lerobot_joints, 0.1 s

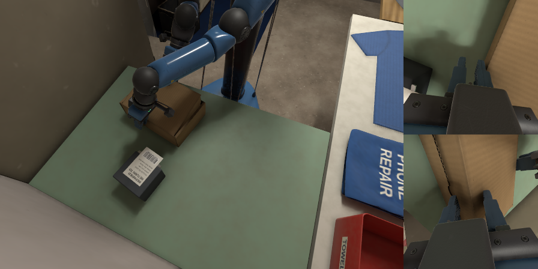R joints -28 -7 126 -20 -89 -60, 465 -96 119, 57 -7 -81, 81 -11 58, 41. L joints -26 45 47 11 -75 -65, 660 -117 78, 18 -30 -94, -98 -2 -18, 18. Torso joints 678. Base. Camera 897 267 702, -41 -23 -88, -44 90 -2
{"right_j1.pos": -27.9, "right_j2.pos": -6.5, "right_j3.pos": 125.9, "right_j4.pos": -19.5, "right_j5.pos": -89.3, "right_j6.pos": -59.6, "right_grip.pos": 44, "left_j1.pos": -26.3, "left_j2.pos": 45.1, "left_j3.pos": 47.2, "left_j4.pos": 11.0, "left_j5.pos": -75.3, "left_j6.pos": -65.2, "left_grip.pos": 19, "t1.pos": 677.7, "forward.pos": 0.0, "left.pos": 0.0, "turn_left.pos": 0.0}

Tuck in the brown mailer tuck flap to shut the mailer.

{"right_j1.pos": -26.5, "right_j2.pos": -4.4, "right_j3.pos": 124.9, "right_j4.pos": -16.8, "right_j5.pos": -94.0, "right_j6.pos": -61.2, "right_grip.pos": 43, "left_j1.pos": -26.3, "left_j2.pos": 45.1, "left_j3.pos": 47.2, "left_j4.pos": 11.0, "left_j5.pos": -75.3, "left_j6.pos": -65.2, "left_grip.pos": 19, "t1.pos": 677.6, "forward.pos": 0.1, "left.pos": 0.0, "turn_left.pos": 0.0}
